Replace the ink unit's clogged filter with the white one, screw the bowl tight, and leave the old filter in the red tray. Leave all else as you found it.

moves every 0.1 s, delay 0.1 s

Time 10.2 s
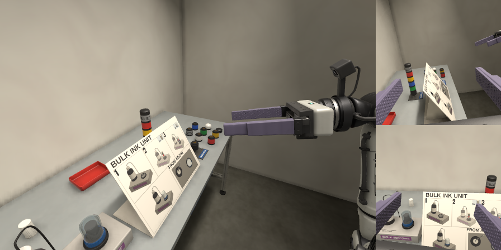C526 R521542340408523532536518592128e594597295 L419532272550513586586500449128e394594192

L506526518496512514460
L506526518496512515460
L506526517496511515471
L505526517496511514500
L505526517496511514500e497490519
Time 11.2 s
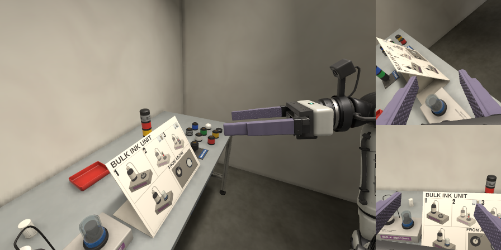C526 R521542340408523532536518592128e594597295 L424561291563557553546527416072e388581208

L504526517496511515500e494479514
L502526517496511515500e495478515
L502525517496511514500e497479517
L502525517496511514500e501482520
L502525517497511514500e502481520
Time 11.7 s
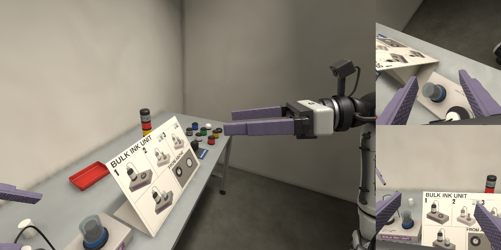C526 R521542340408523532536518592128e594597295 L426575300555577534518529406072e387570218

L502525517497511515500e504480521
L501525517496511515500
L502524517496511514500
L502524517497511514500e510482523
L501524518497511515500e512481523
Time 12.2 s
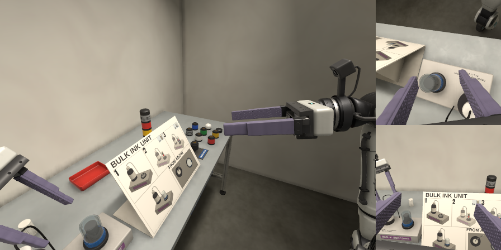C526 R521542340408523532536518592128e594597295 L427589310537591517489523403072e391560231

L500524518497511515500
L500524518496511515500
L500524518496511515500
L501523518497512514500
L501523518497512514500
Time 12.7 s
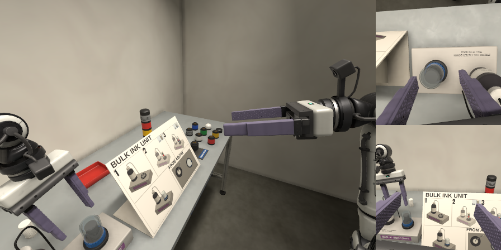C526 R521542340408523532536518592128e594597295 L427603320513599504462508408072e403554246

L500522517497514514500
L500513511500529509500
L500503504501546503500
L500500500501553500500
L500500500500550500500
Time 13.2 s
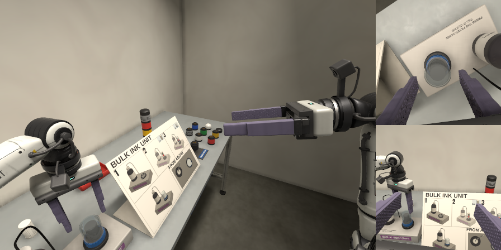C526 R521542340408523532536518592128e594597295 L427609324500600500413500450072e411551252

L500500500500531500500
L501500500500511500500
hold
hold
L500513501
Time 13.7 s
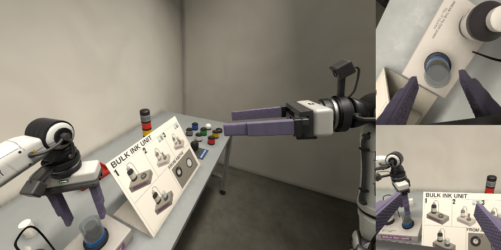C526 R521542340408523532536518592128e594597295 L427609324500600500403500476072e411551252

L500527501
L500533500
L501531500
L501519501
hold
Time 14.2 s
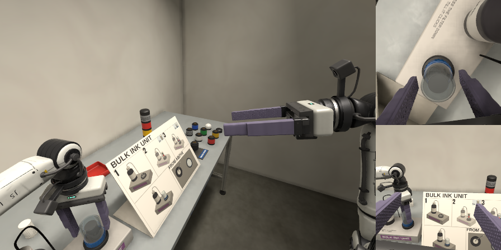C526 R521542340408523532536518592128e594597295 L428623325500600500403500476072e412558251

hold
L500500499500500500460
L499500500500500500460
L499500500500500500460
L500499500500500500460
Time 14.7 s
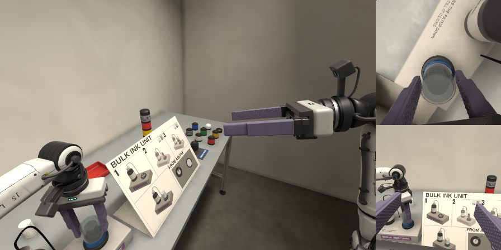C526 R521542340408523532536518592128e594597295 L427623325500600500403500476052e412558251

L500499500500500500490
L500499500500500500490
L500499500500496500490
L500499500500477500500e500504498
L500499500500456500500
L500499500500447500500
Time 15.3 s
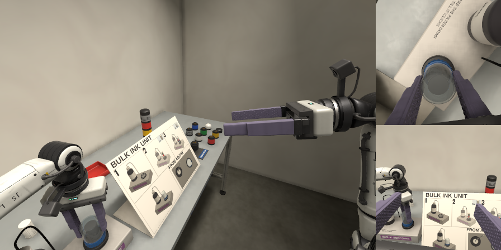C526 R521542340408523532536518592128e594597295 L427623325500600500411500454051e412559251

L500499500500446500500
L500499500500446500500
L500498500500446500500e502506500
L500498500500446500500
L500498501500446500500
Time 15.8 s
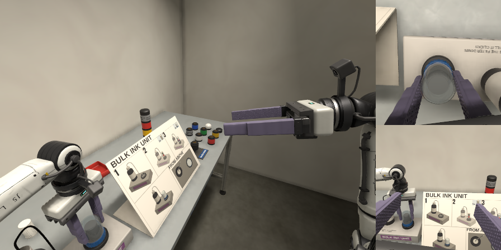C526 R521542340408523532536518592128e594597295 L427623325500600500494500400051e413561251

L500498501500446500500
L500498501500446500500
L500498501500447500500
L500498501500447500500
L500497501500446500500e505506501
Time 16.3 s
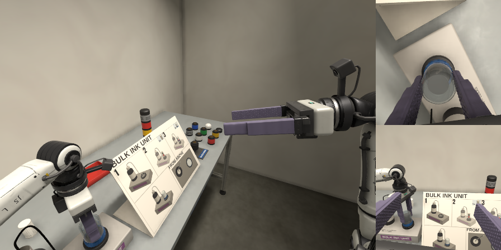C526 R521542340408523532536518592128e594597295 L427623324500600500582500443051e413563251

L500497502500446500500
L500497502500446500500
L500497502500446500500
L499497502500446500500
L499497502500447500500
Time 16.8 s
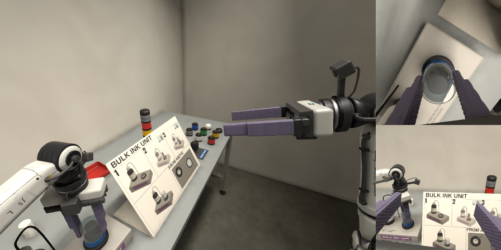C526 R521542340408523532536518592128e594597295 L428623324500600500591500542051e415566251

L499497502500446500500
L499497501500446500500e506506502
L499496501500446500500
L499496501500446500500
L499496501500446500500e501498501
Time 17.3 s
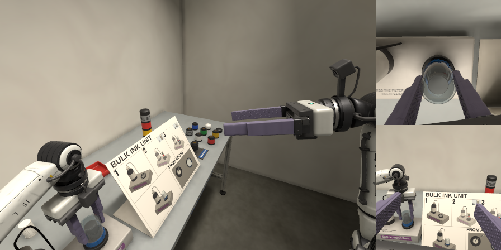C526 R521542340408523532536518592128e594597295 L428623324500600500511500599051e418570251

L498496501500446500500
L498496501500447500500
L499496500500450500500
L499496500500469500500
L499496500500490500500
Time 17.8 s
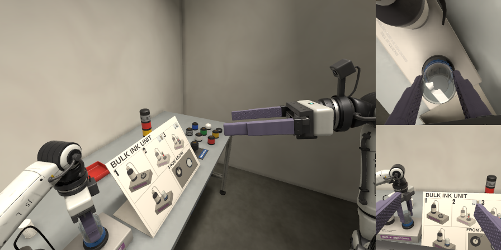C526 R521542340408523532536518592128e594597295 L428623325500600500425500566051e419571251

hold
L499496500500500500500
L499496500500500500515
L499496500500500500511
hold
hold
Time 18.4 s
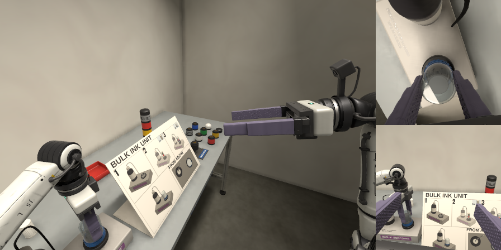C526 R521542340408523532536518592128e594597295 L428622325500600500422500563057e419571252

hold
hold
L500501500500504500500
L500500500500524500500
L500500500500544500500
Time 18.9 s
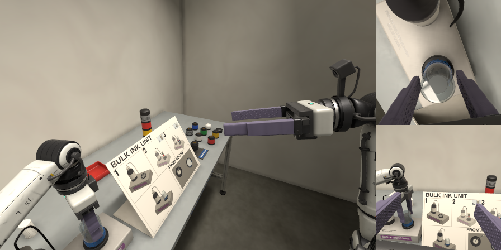C526 R521542340408523532536518592128e594597295 L427622325500600500433500574062e418570252

L500501500500553500500
L500501499500554500500
L500500500500554500500
L500500500500554500500
L500500500500554500500e498497500
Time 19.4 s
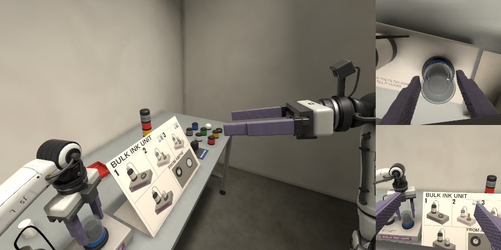C526 R521542340408523532536518592128e594597295 L427622325500600500528500596062e415566252

L500500500500555500500
L501501500500555500500
L500501500500554500500
L500500500500554500500
L499500500500554500500
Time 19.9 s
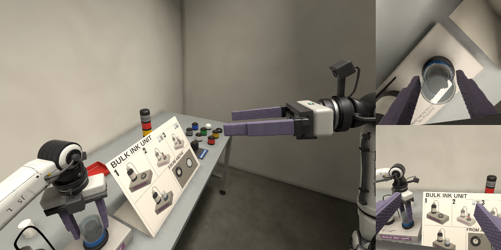C526 R521542340408523532536518592128e594597295 L427622325499600500597501523062e414563251

L500500500500554499500
L500500500500554499500
L500500500500555500500e499498500
L500501500500555500500
L501501500500554500500
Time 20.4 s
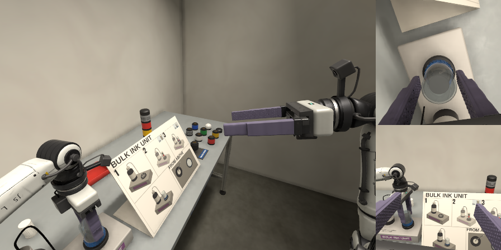C526 R521542340408523532536518592128e594597295 L428622325500600500569500428062e413561251

L500500500500554500500
L500500500500554500500
L500500500500554500500
L500500500500555500500
L500500500500551500500
